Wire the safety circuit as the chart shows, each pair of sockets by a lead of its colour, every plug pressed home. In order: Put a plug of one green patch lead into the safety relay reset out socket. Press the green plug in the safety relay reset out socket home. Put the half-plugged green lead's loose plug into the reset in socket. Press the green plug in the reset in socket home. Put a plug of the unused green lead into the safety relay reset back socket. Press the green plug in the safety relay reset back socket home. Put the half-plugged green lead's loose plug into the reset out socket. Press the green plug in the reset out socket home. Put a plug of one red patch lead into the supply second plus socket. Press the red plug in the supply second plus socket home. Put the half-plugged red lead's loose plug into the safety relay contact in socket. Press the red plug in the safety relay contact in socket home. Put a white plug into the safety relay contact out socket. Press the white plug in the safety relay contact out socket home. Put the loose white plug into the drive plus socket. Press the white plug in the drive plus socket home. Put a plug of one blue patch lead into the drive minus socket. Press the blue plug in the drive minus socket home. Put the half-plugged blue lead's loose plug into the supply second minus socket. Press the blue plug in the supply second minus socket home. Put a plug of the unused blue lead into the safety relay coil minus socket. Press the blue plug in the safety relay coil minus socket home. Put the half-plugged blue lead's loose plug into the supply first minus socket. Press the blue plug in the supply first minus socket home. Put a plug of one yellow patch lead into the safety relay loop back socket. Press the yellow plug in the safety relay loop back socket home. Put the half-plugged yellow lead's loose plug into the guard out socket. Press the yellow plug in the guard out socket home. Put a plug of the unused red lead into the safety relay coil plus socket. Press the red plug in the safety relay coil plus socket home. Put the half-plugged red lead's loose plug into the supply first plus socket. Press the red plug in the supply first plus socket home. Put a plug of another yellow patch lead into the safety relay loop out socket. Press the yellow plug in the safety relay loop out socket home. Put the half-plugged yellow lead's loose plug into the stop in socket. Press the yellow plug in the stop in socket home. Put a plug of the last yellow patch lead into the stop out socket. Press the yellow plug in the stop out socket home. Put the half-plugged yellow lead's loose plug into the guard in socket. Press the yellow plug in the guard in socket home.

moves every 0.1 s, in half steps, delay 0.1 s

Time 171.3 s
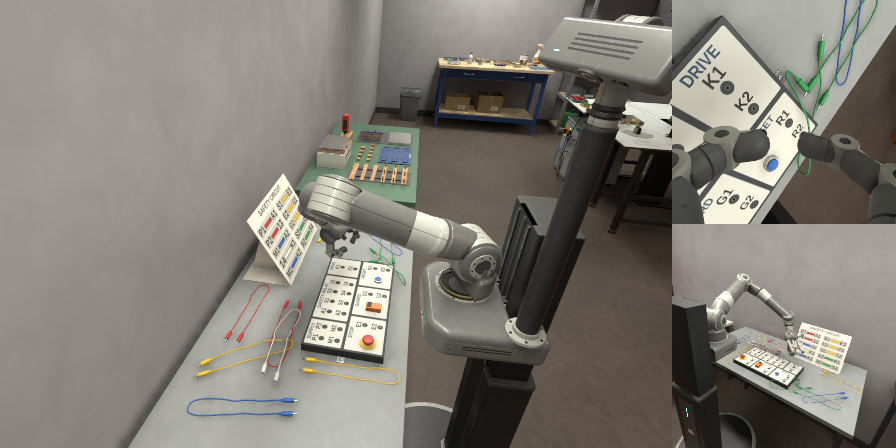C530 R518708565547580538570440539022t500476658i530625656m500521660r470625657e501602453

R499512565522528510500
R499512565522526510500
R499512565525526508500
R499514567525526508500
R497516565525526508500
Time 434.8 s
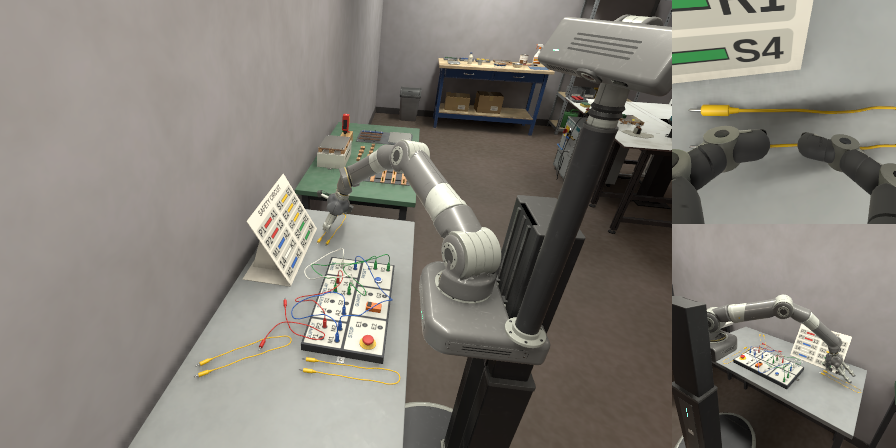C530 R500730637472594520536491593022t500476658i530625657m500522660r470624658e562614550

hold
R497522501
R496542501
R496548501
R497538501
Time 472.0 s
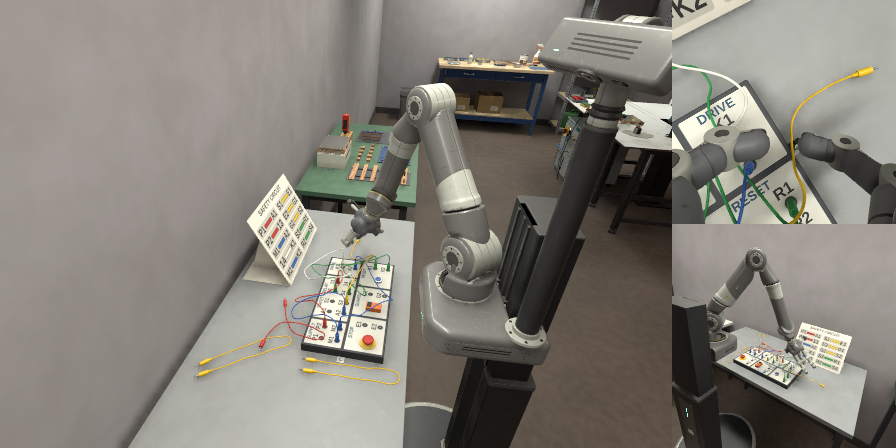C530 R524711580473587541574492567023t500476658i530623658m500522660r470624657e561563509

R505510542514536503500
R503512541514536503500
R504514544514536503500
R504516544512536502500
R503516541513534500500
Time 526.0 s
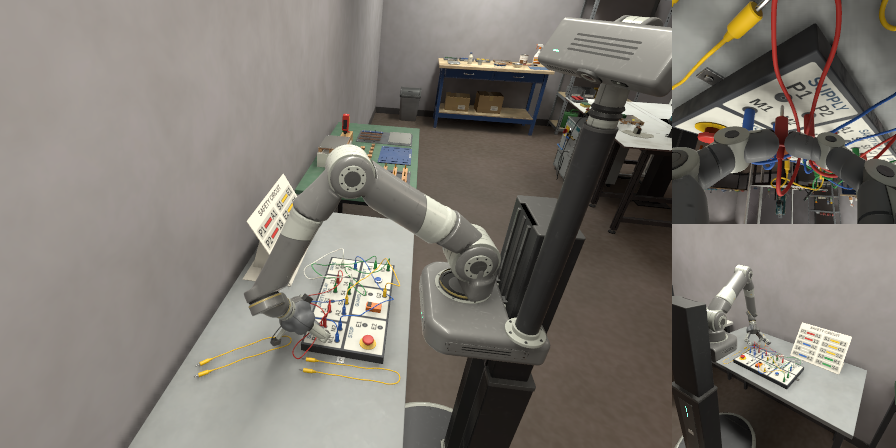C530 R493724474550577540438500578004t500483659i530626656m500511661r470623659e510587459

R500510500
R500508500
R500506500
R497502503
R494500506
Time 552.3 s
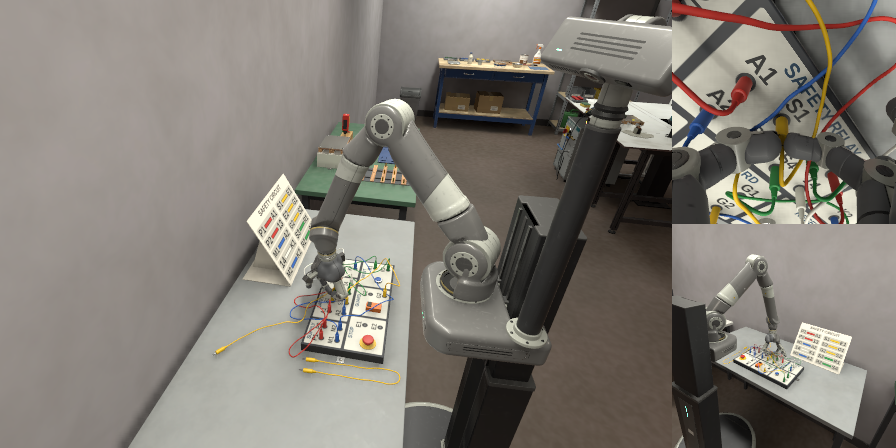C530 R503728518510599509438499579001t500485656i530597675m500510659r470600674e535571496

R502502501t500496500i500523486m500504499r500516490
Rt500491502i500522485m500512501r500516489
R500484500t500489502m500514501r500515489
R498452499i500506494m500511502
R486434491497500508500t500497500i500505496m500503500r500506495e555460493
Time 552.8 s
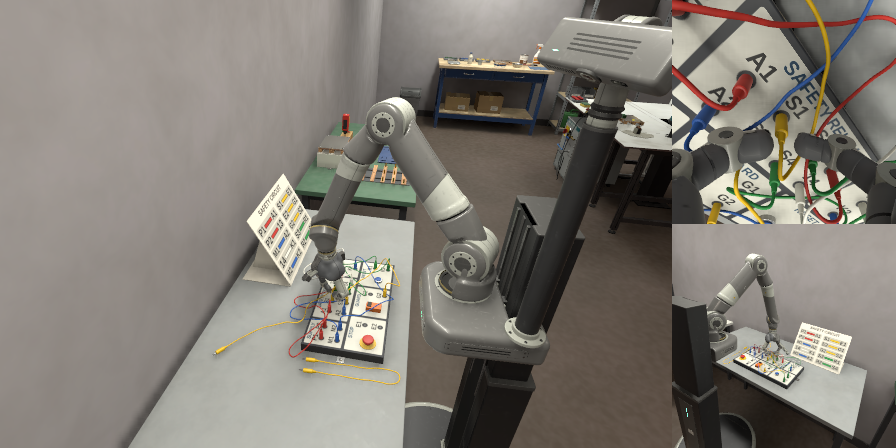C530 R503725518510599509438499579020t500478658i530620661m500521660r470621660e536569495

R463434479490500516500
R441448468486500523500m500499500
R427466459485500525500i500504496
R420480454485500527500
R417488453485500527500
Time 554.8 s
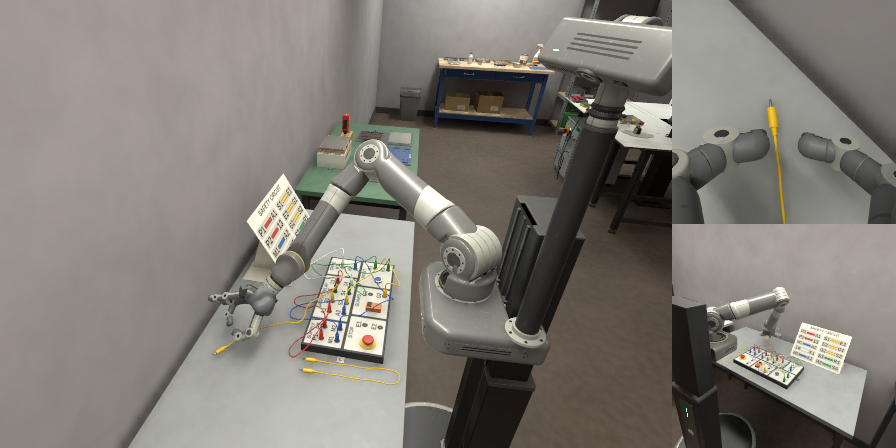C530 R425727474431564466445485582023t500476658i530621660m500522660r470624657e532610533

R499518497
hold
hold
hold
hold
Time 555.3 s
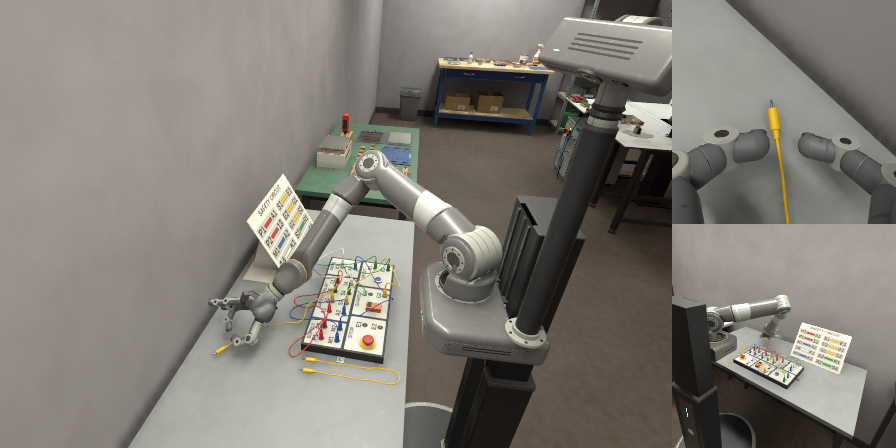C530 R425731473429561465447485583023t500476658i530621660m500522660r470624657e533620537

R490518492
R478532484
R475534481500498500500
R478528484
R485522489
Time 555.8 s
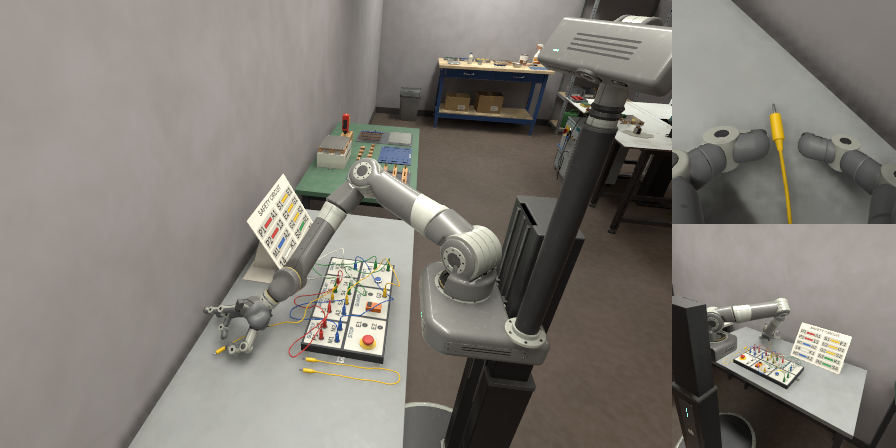C530 R420737470429561465446485583023t500476658i530621660m500522660r470624657e529626535

R489520490
R493514496
R499510497
hold
Rt500500501
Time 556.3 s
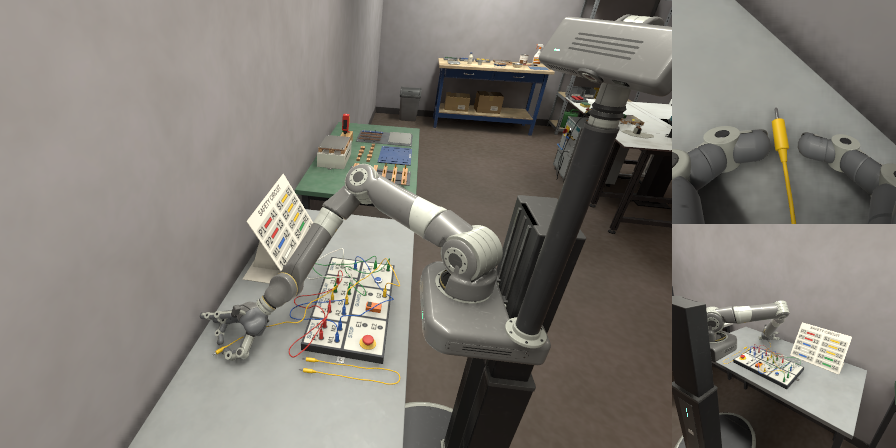C530 R418740468429561464446485583022t500477657i530621660m500522660r470624657e526630534

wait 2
R499506502502500501500t500504501i500503497m500495500
hold
Rm500495500
Rt500504500m500495500
Rm500495500
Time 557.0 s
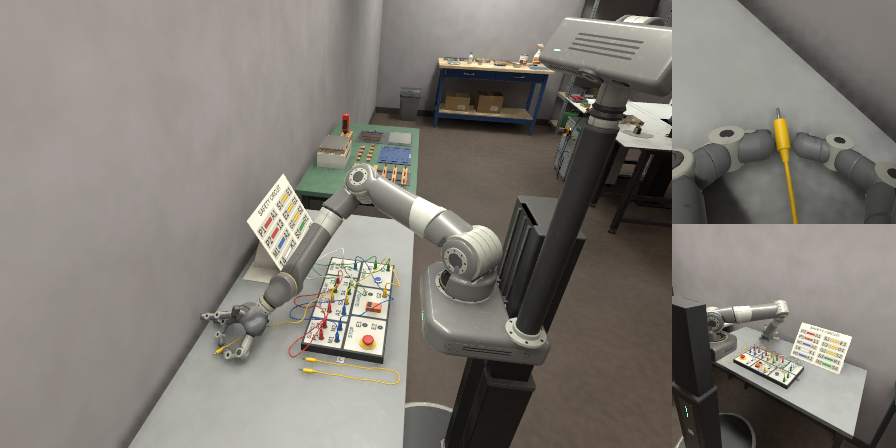C530 R418740468429561464446486583014t500480658i530620661m500517660r470624657e526630533

Rt500504500m500495500
Rt500504500m500495500
Rt500504500m500495500
Rt500503498m500494497r500499501
Rt500511493i500501499m500481487r500496504
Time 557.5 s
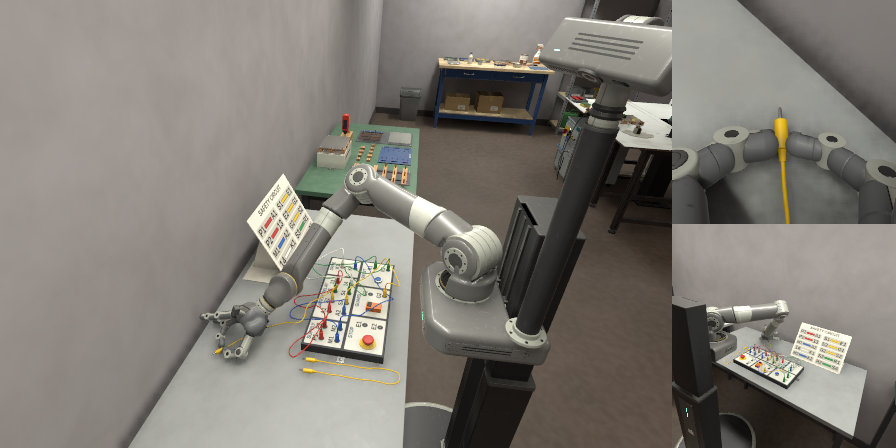C530 R418740468429561464446485583005t500483658i530620661m500511661r470624657e526630533

Rt500519486i500497502m500470475r500493506
Rt500522484i500494505m500467472r500492507
R501502503t500524484i500494505m500465472r500490508
R503498499t500524483i500496503r500490508
R501486498i500496503r500490507
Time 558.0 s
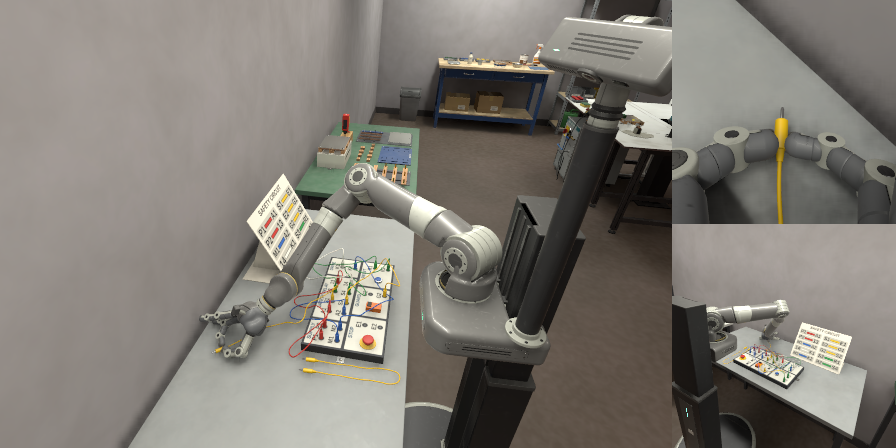C530 R418740469429561465446484583004t500483659i530612668m500511660r470617664e526629533

R501472498m500465471r500492506
R500454500
R500436500t500522485i500497502m500468476r500499500
R500420500t500519487i500495503m500473480r500497502
R501412498t500515490i500494504m500477485r500495503
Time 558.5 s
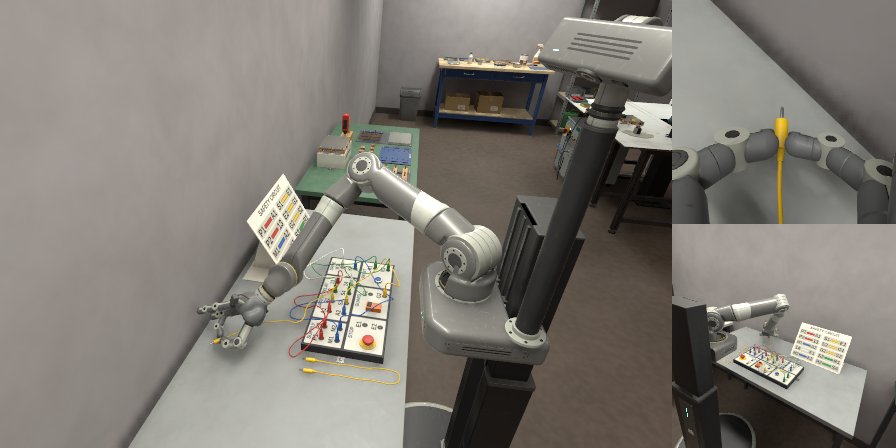C530 R418728468429561465446485583004t500484659i530608670m500511661r470607671e527620532

R500430500t500513491i500498501m500480487r500495503
R500466500t500512492m500482488r500499500
Ri500502499
Ri500499500r500500499
Ri500499500r500497501
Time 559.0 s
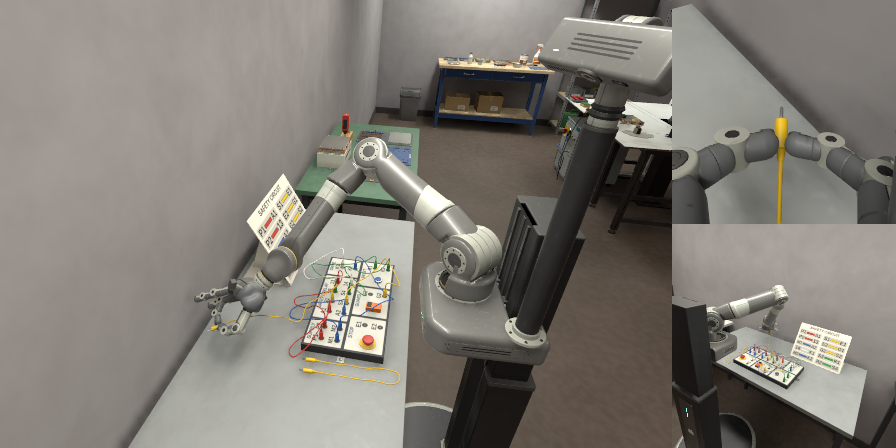C530 R418716468429561465446485583004t500483659i530605672m500511661r470603673e531608530

Ri500500499r500495502 B496500500
Ri500497501r500494503 B486500500
Ri500495502r500495502 B472500500
Ri500494503r500496502 B459500500
Ri500494503 B450500500
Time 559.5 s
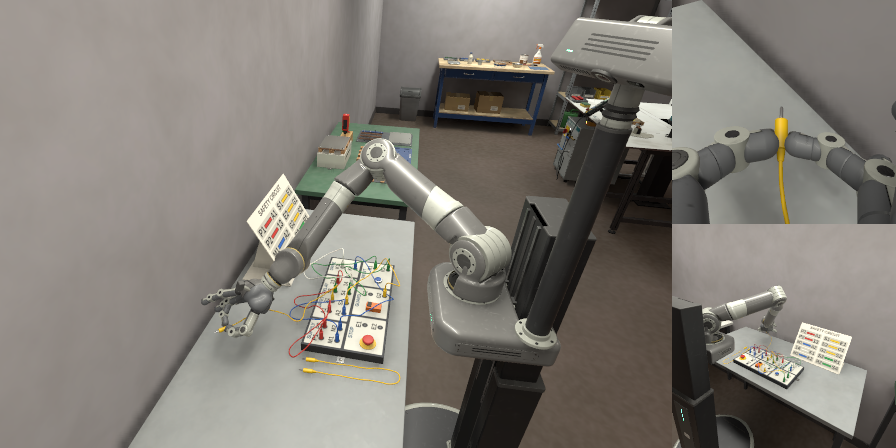C530 R426716467429561464446485583004t500483659i530600674m500511661r470596676e537608529

B445500499
B443500499
B446500500
B453500500
B463500500
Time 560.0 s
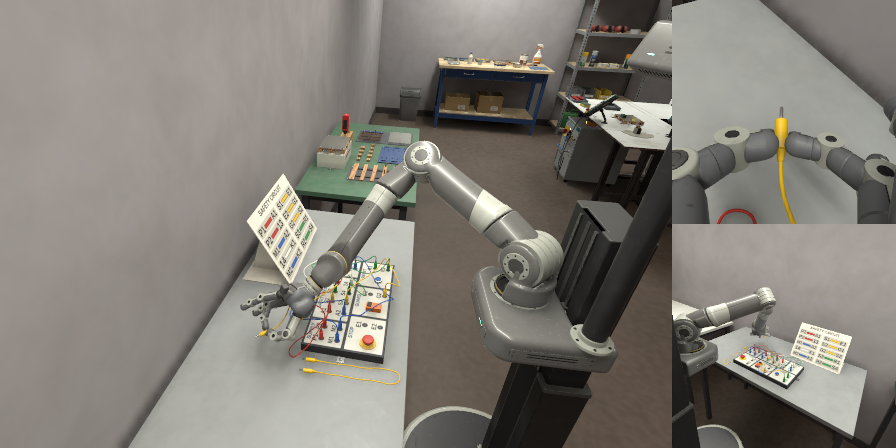C530 R457716463429561465446485583004t500483659i530595676m500511661r470595677e566608525

B476500500
hold
hold
hold
hold
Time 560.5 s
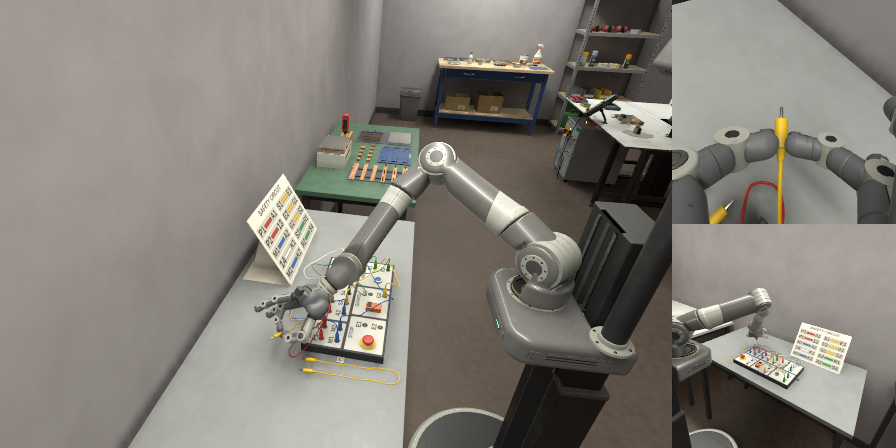C530 R464716462429561465446485583004t500483659i530595676m500511661r470595677e577608524

hold
hold
hold
Ri500515492r500516491
Ri500522487r500522487
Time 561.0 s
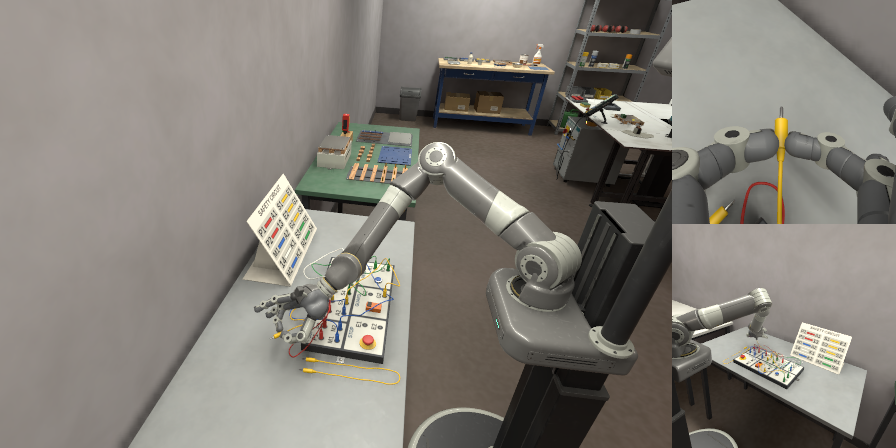C530 R465716462429561465446485583004t500483659i530596676m500511661r470595676e577608524

Ri500521486r500521486
Ri500518486r500518486
Rr500512490
Ri500507494
hold
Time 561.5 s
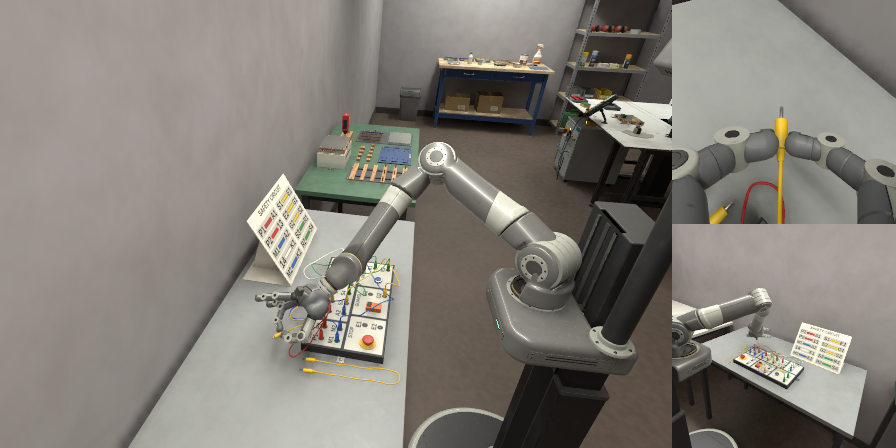C530 R465716462429561465446485583004t500483659i530625657m500511661r470624657e577608524

hold
hold
R503486499503510492500
R504470499506520487500
R508462496510526484500
R513462500509528480500
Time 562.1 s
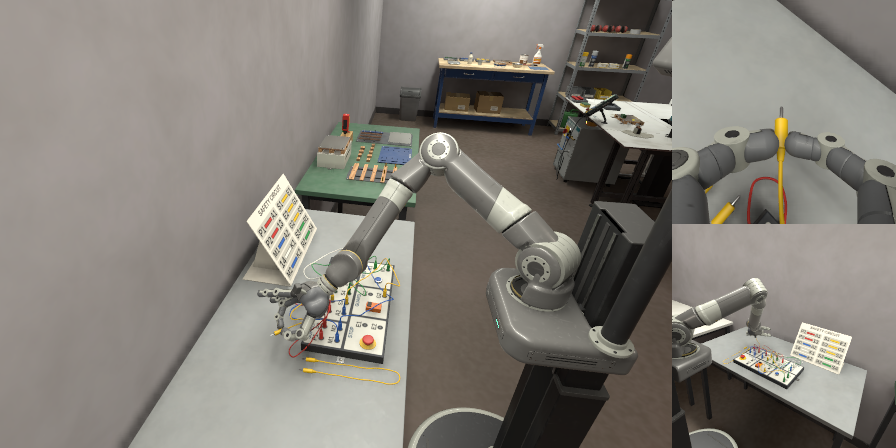C530 R466712462430566473453486587004t500483659i530626656m500511661r470625656e575598516

R515462505507528479500
R517468506506524481500
R517472506508522484500
R515476507504520487500
R515480505504518487500
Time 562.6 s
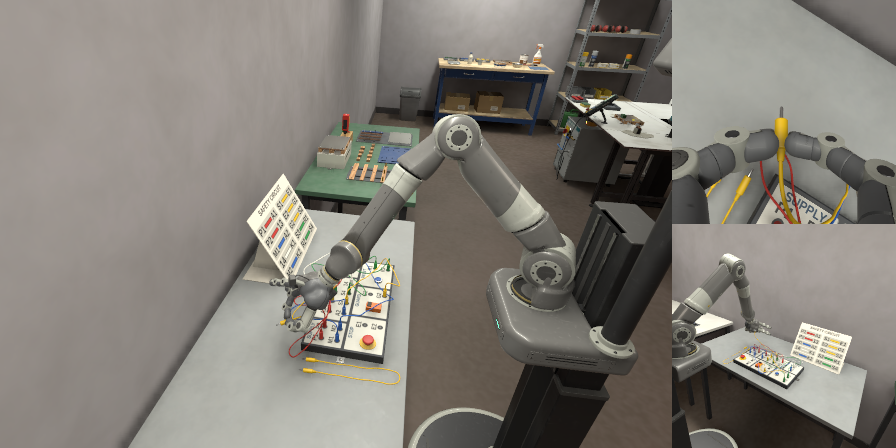C530 R470704463438578492472487595004t500483659i530626656m500511661r470626656e573574483

R516486508504518487500
R515484505502518488500
R517486506502516488500
R518486508503516486500
R519488506503518486500
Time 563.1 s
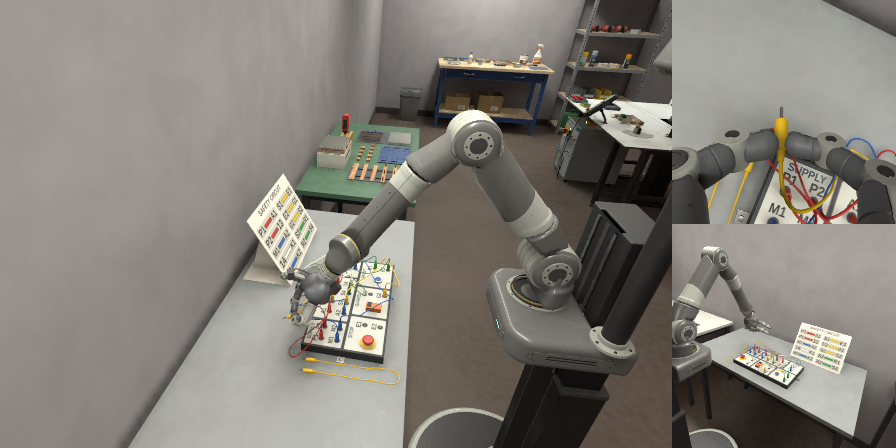C530 R475701466447585503487488598004t500483659i530626656m500511661r470626656e575567460

R523486508501522484500e508498418
R530486512501526479500e508502427
R534486518499528477500e505508430
R535486516499530477500e501512439
R537490517498532476500e498512455
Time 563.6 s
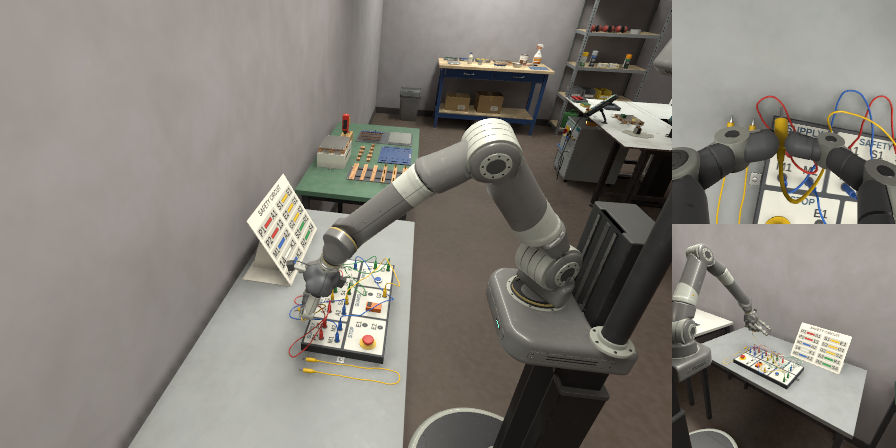C530 R483697469465593512508490599004t500483659i530626656m500511661r470626656e578567439

R538492519495530477500e493514470
R538494519493530477500e489514482
R538496519493530477500e484514490
R539500517493530477500e481514500
R538500519491530478500e480514508
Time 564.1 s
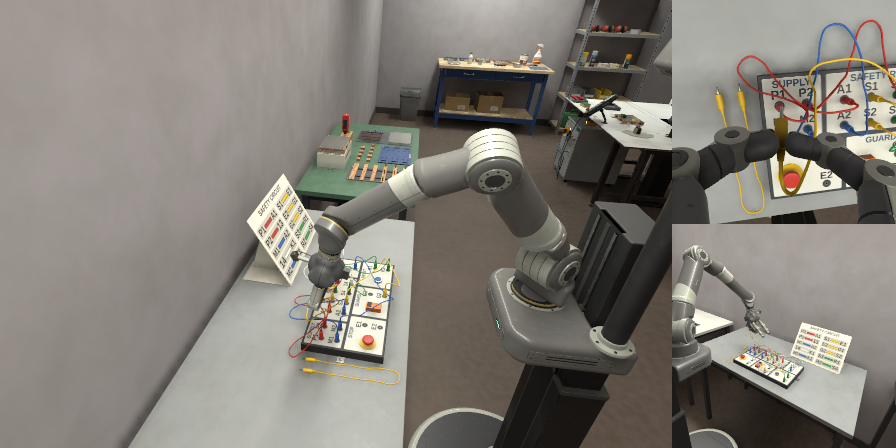C530 R494694474488598513535491593004t500483659i530626656m500511661r470626656e577569432

R539500522488530479500
R539502522486530478500
R537504521485530480500
R540506520485530480500
R540506520483528482500
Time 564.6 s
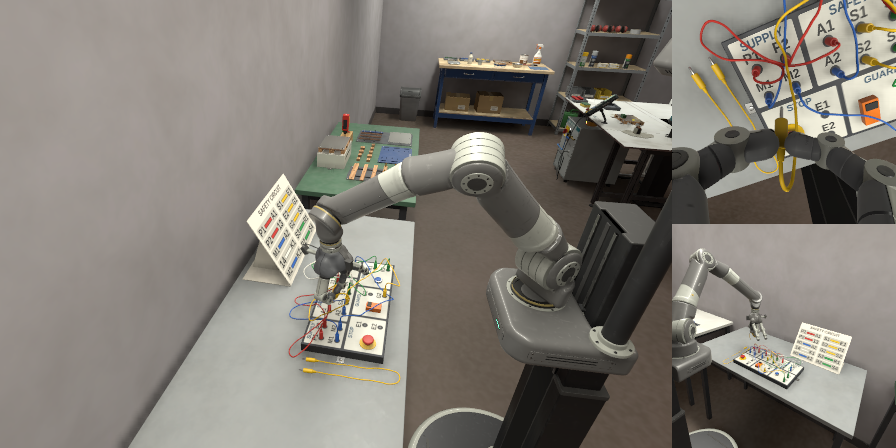C530 R505695479510599502559493580004t500483659i530626656m500511661r470626656e571573436

R539508522482528484500
R539512522482530484500
R538514519482530485500
R538514519481528487500
R539516522479528487500
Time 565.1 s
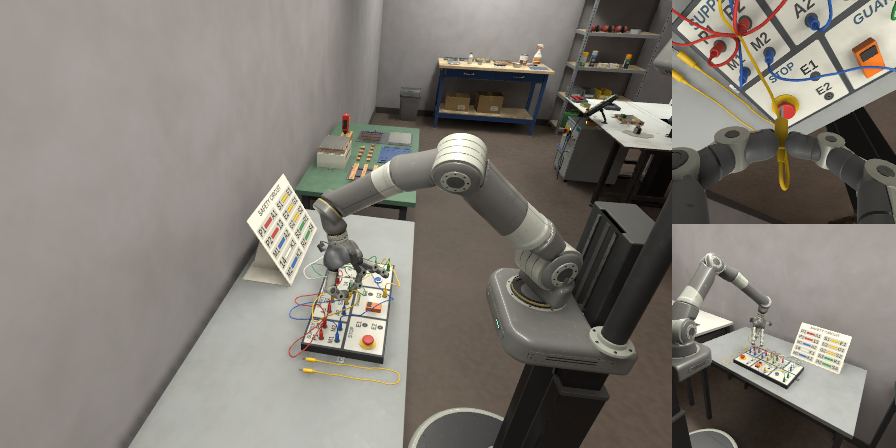C530 R516698484522596480579494561004t500483659i530626656m500511661r470626656e566576445

R537520521479530489500
R533524520478530490500
R534528518478528490500
R530532517477528492500
R525538513477530494500
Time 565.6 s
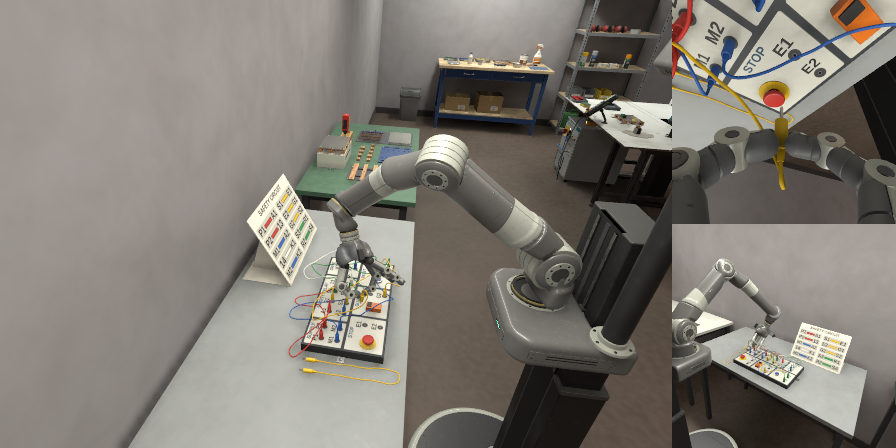C530 R526704489522586455593496538004t500483659i530626656m500511661r470626656e561582459

R521542511478530497500
R515550507482524498500
R507562504488516498500
R501562503494508498500
R500554500
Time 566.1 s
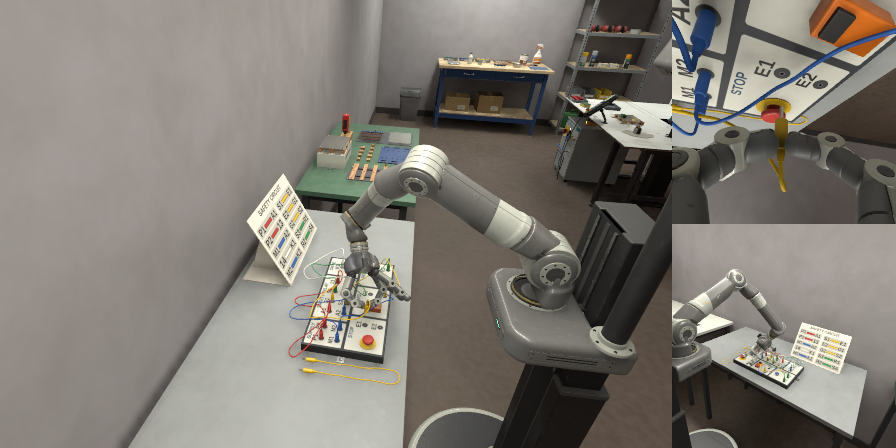C530 R530719491513577437598497517004t500483659i530626656m500511661r470626656e555593473

R500532500
R500512500
hold
hold
hold
R503502499498500499500
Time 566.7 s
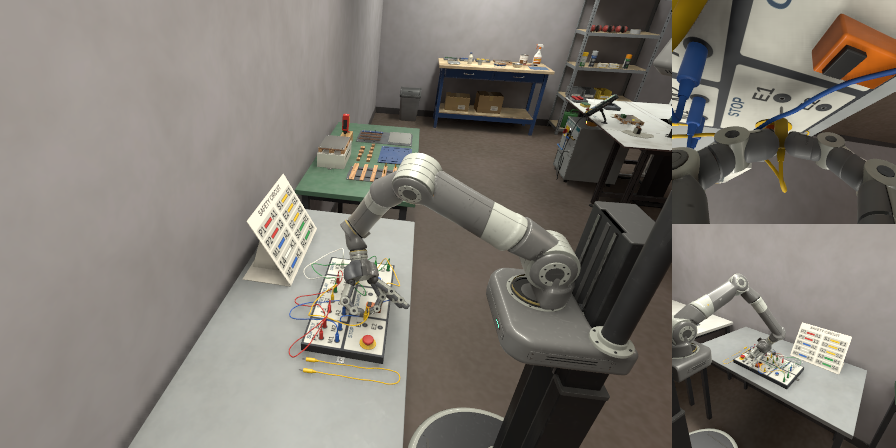C530 R530724491513577437599497517004t500483659i530626656m500511661r470626656e552599475

R503506499
R500510500
R500512500
R500512500
R500510500
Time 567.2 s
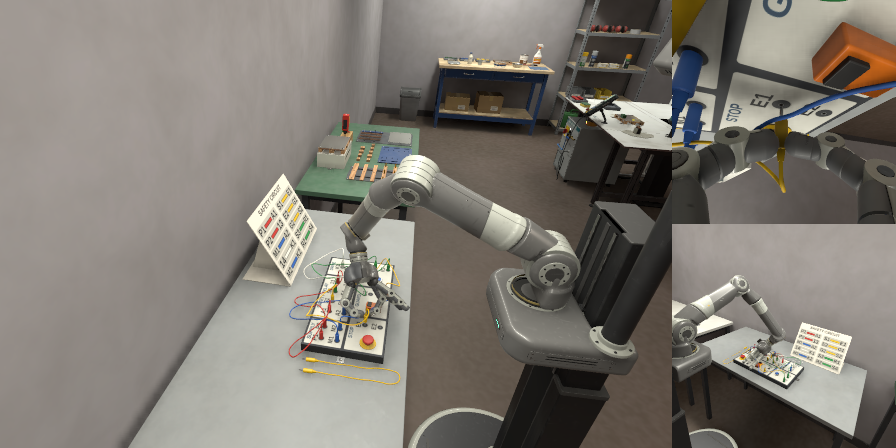C530 R530727490513576436599497517004t500483659i530626656m500511661r470626656e551601476

R500508500
R500508500
R500508500
hold
hold
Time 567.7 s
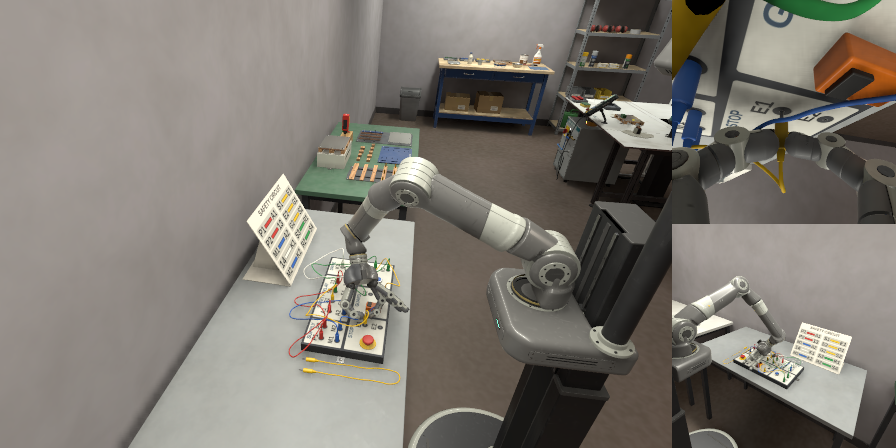C530 R530728491513576436599497517004t500483659i530626656m500511661r470626656e551602477

hold
R500504500
R501508498
hold
hold
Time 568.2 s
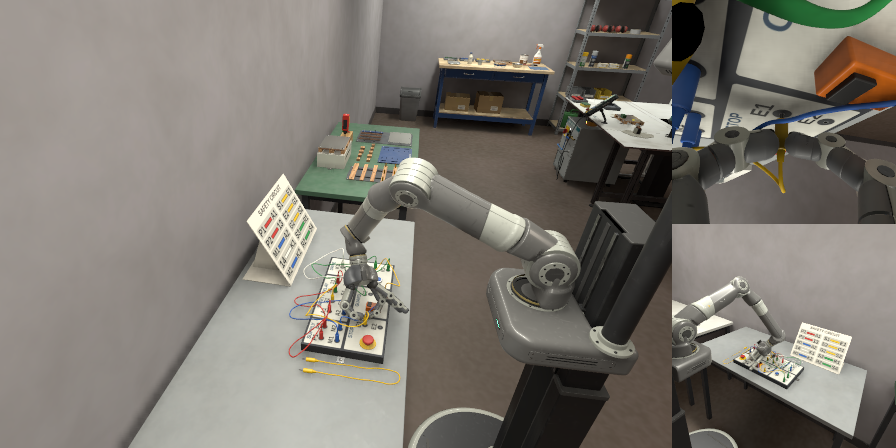C530 R530729490513576436599497517004t500483659i530626656m500511661r470626656e551602477

hold
Rt500495499i500499501m500509499r500499501
Rt500494499m500511499
Rt500493499m500512499
Rt500496500m500505501
Rt500499500m500500501
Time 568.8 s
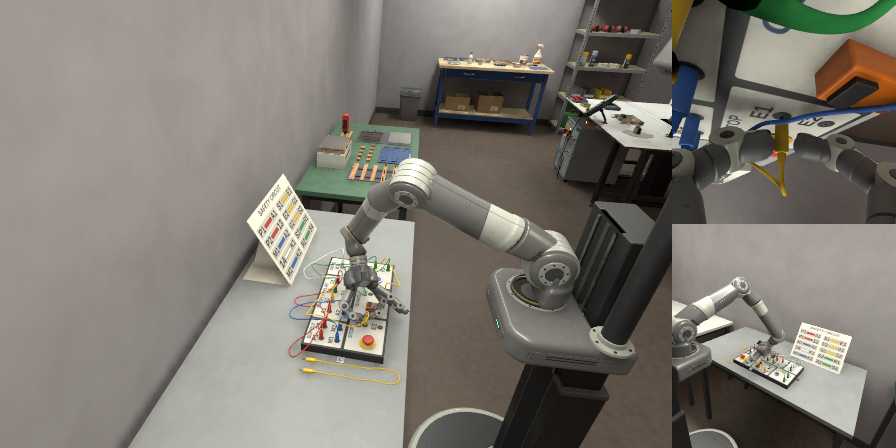C530 R530730490513576436599497517018t500479657i530625656m500520659r470625656e550603476

Rt500501501m500498501
R500496500508500503500
R501492498523500506500
R502488494534502507500m500499500
R503486492535502508500
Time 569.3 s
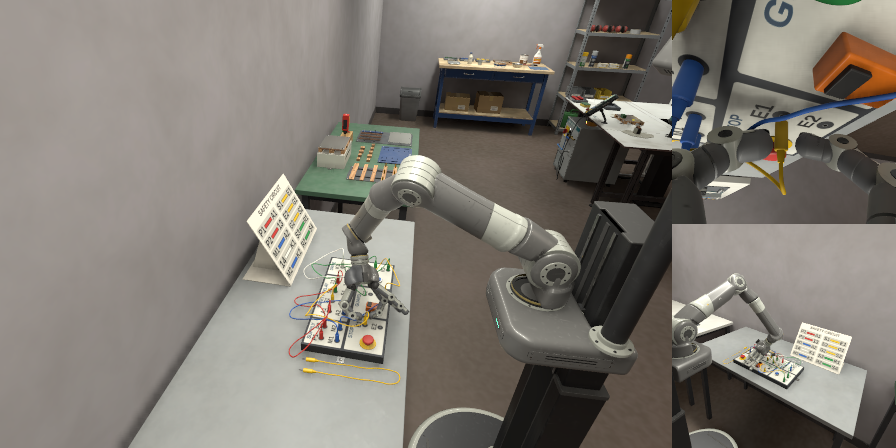C530 R530729490511583445599498516018t500479658i530625656m500520660r470625657e551599471

R502488494536500506500
R501490496536500506500
R500490494538502506500
R501490492537502508500
R502492494528500505500
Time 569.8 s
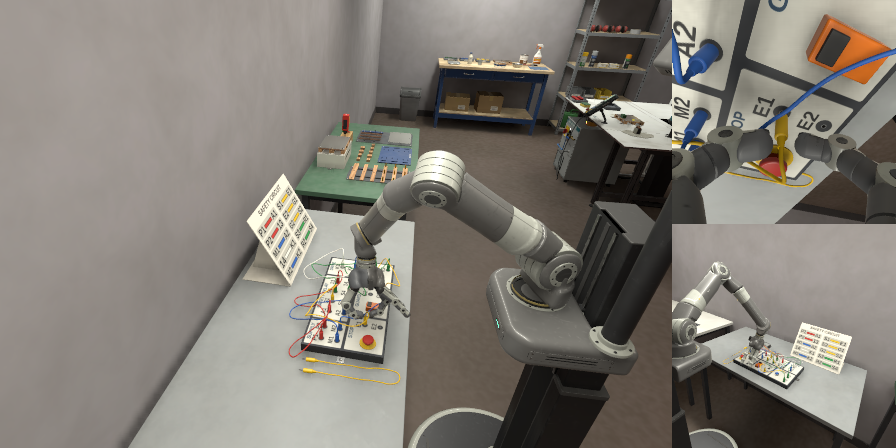C530 R530726489502598480599500514017t500479658i530625657m500519660r470625657e559585444

R501496498514500503500
hold
hold
hold
Rt500505500m500495500
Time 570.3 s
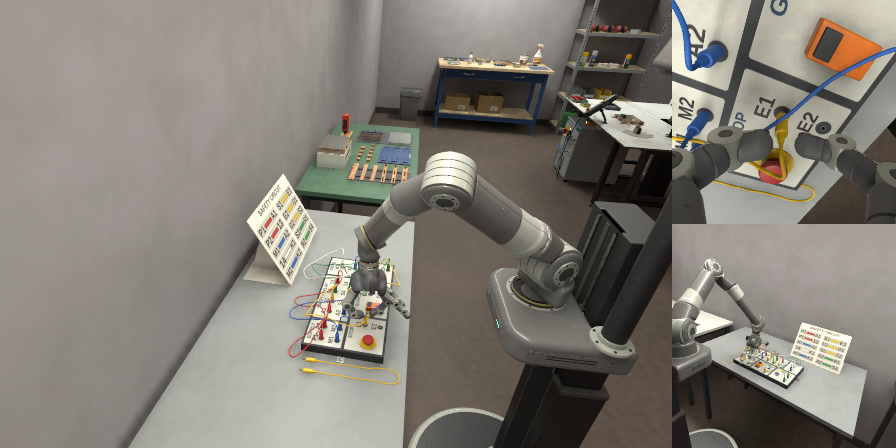C530 R530725489501599486599501514017t500479658i530625657m500519660r470625657e560584440

hold
Rm500495500
Rt500504500m500495500
Rt500504500m500495500
Rt500504500m500495500
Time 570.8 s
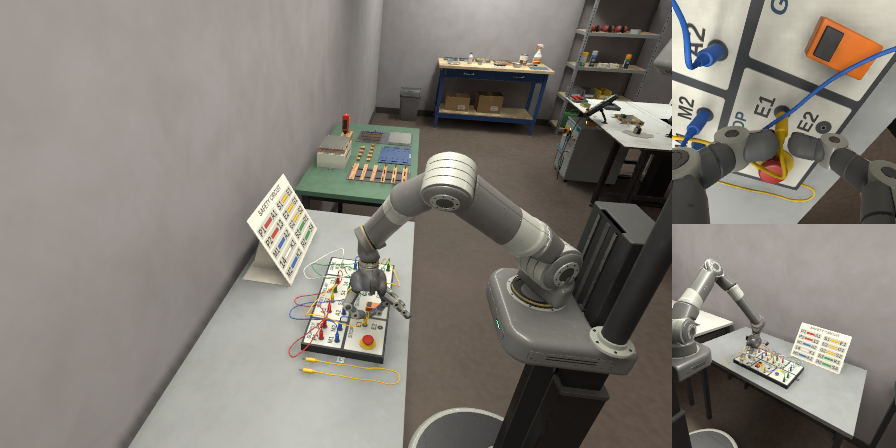C530 R530725489501599486599501514005t500484659i530625657m500512660r470625657e560584440

Rt500504499m500495500
Rt500503498i500499501m500495497r500499501
R500506500501500498500i500496503m500494497r500497503
R500512500t500504498i500496504r500496503
R500518500501498498500t500504498i500495504r500495504
R500524500i500496503m500493497r500496504
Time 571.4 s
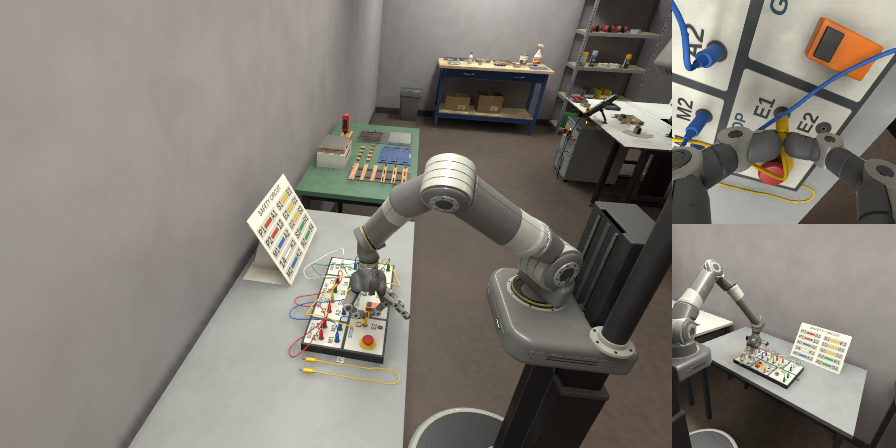C530 R530726489502599486599500514000t500486658i530622659m500510660r470622659e560585439

R500528500r500497503
R503532499t500505498i500497502m500491496r500496503
R503528497m500490497r500499501
Rt500506499i500498502m500489497r500498501
R505526497
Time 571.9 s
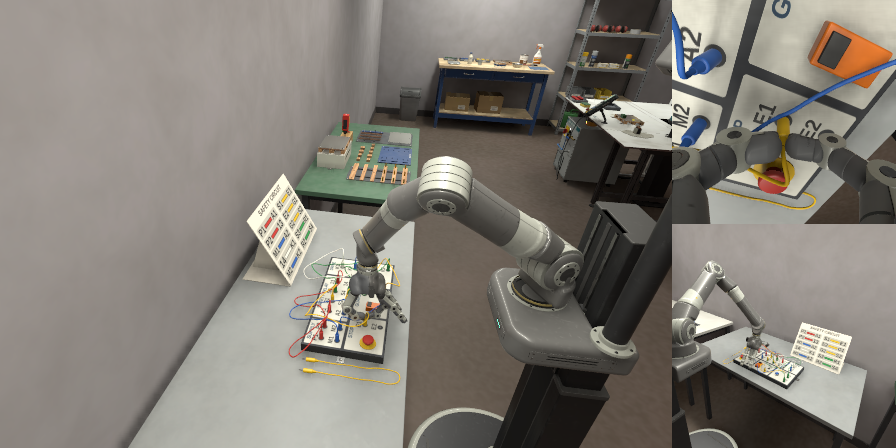C530 R530728490502599486599500515002t500486655i530617663m500511658r470617663e558587440

Rt500507499i500498502m500488497r500499501
Ri500497502m500487496r500498501
R503520497t500506499i500499501m500489497r500499501e491516495
R501508498t500500501i500504497m500497500r500503497
R501502498t500493502i500509493m500507502r500509493
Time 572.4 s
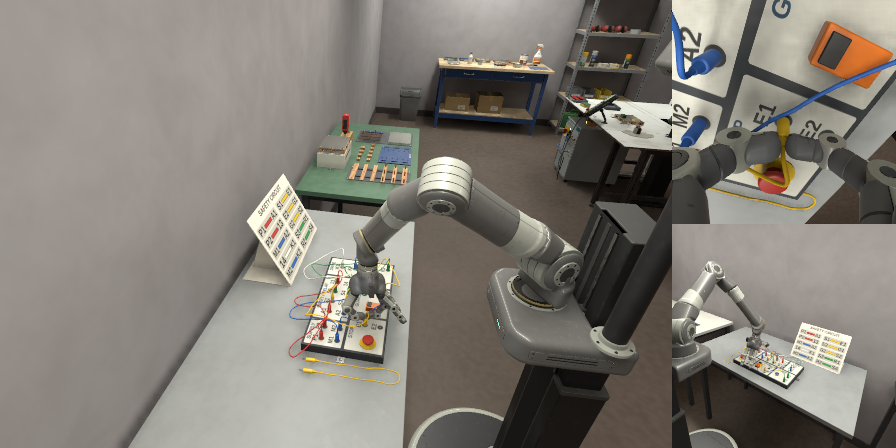C530 R530728490502599486599500515002t500486655i530614666m500511658r470614665e558587439

Rt500491502i500509492m500511502r500509492
R501486498t500490502m500512502
R500454500t500494501m500506501
R489432490504502499500t500497501i500503497
R470430475511508499500i500503497
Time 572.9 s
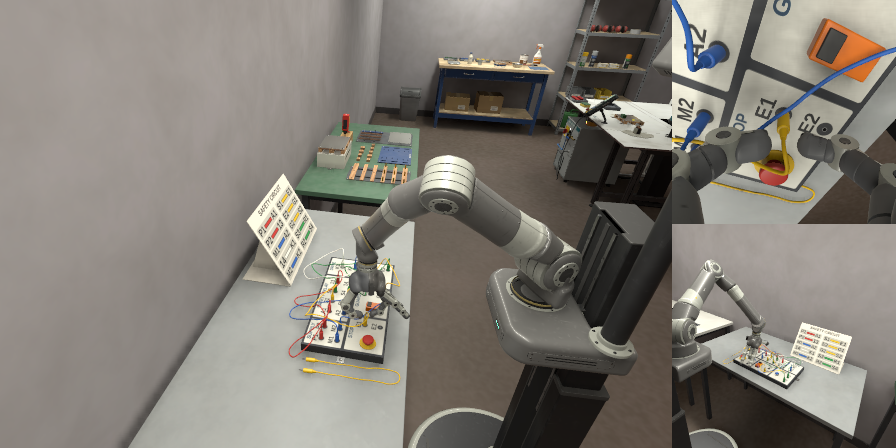C530 R530724489503599486599499515022t500477657i530620661m500522660r470624657e561584438

R450444456515510499500i500503497
R434462444518510498500i500503497
R428480438518512496500t500501500i500503497
R425494435516512497500i500503497
R423506434516510497500i500507494
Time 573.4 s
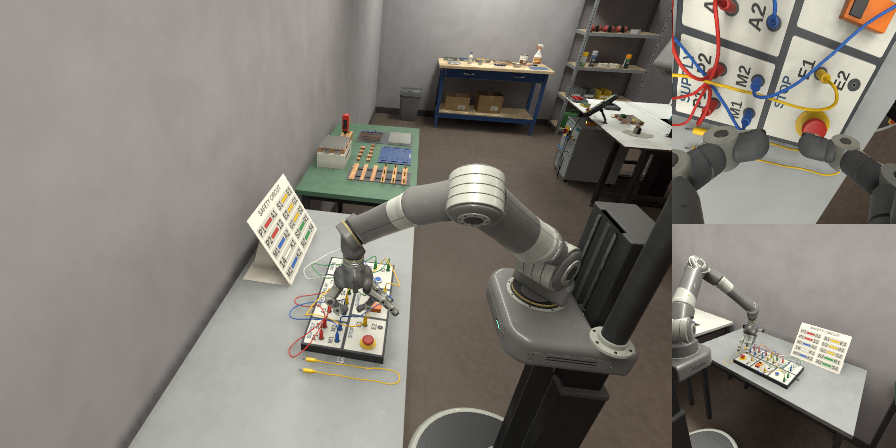C530 R516710478504600500600496506023t500476658i530618663m500522660r470624657e568584419

R424514437516510497500
R427526440516512497500i500508493
R433538442516510497500i500503497
R441550449516508497500
R453558459514510496500
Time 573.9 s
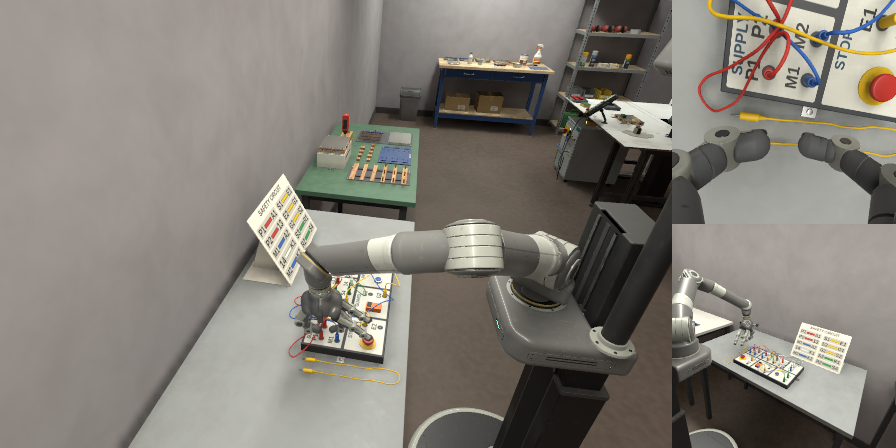C530 R496716460509599515600492494022t500476658i530625657m500522660r470624657e564603402

R469560473511508497500
R483552488509504499500
R495534496504502499500
R500514500502502501500
R500502500
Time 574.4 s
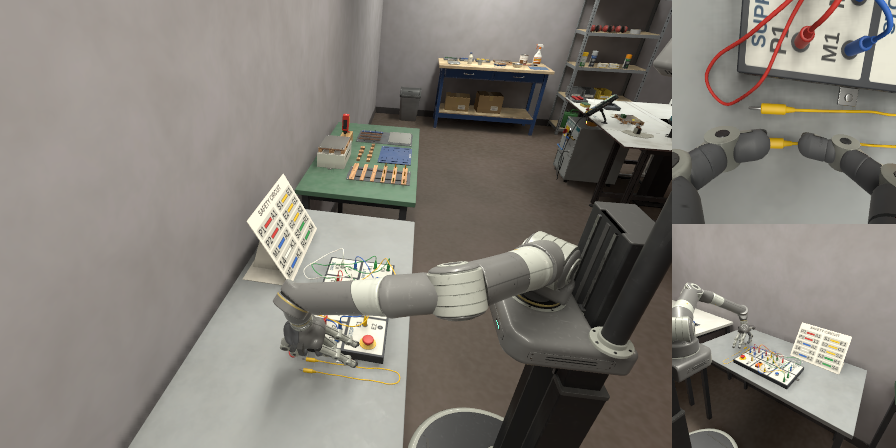C530 R488730454513596524599490487022t500476658i530625657m500522660r470624657e560622398

hold
hold
R499512502499500502500t500505500m500495500
R499526504499500504500
R499534502m500495500
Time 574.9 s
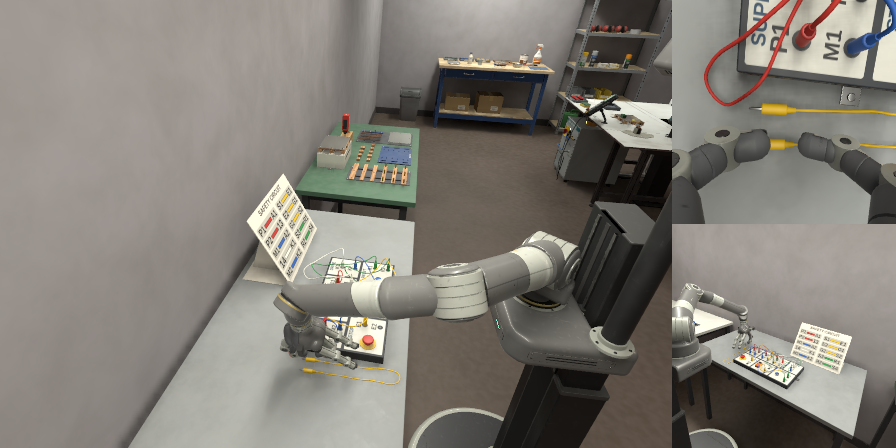C530 R488731454512596524599491486021t500477658i530625657m500521660r470624657e560622398

R500536500t500503500m500495500
R500532500t500503500m500495500
R500526500t500503500m500495500
R500516500t500504500m500495500
R500510500t500504500m500495500
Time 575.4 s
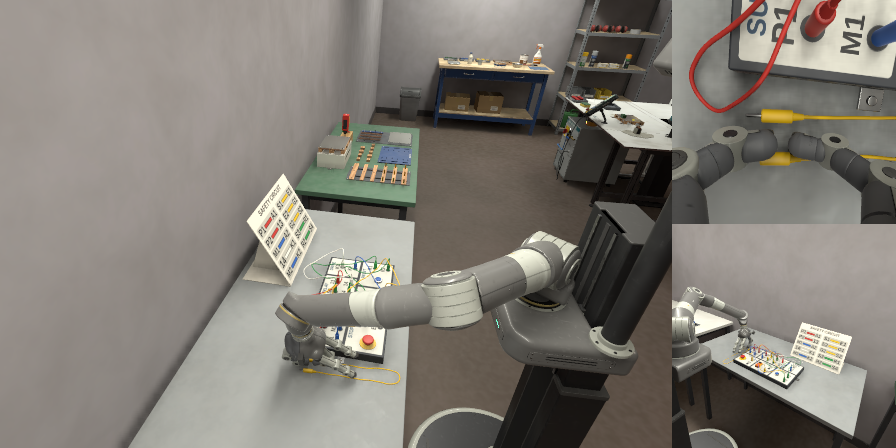C530 R488740454512596524599492486007t500483658i530625657m500513660r470624657e558628398

R499506491t500504500m500495500
R496502480t500505500
R493500464t500505499
R491498453t500502498i500499501m500496498r500500501
R488498441t500505496i500495504m500490494r500498502
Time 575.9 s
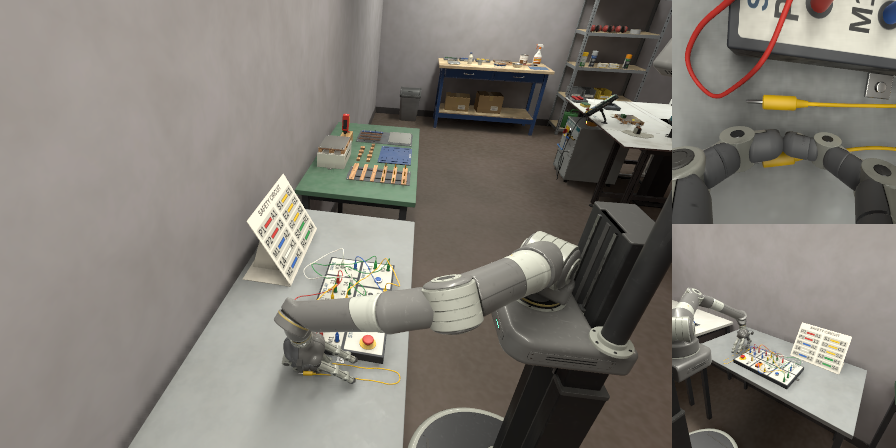C530 R487741449511596524599492486000t500488659i530625657m500508661r470624657e559629397

R486500434t500513490i500493506m500477484r500494505
R487500432t500520486i500492506m500469475r500493506
R487500437t500521484i500492506m500467472r500492506
R490500448t500521485i500492506r500492506
R491498463i500492505m500468473r500492506
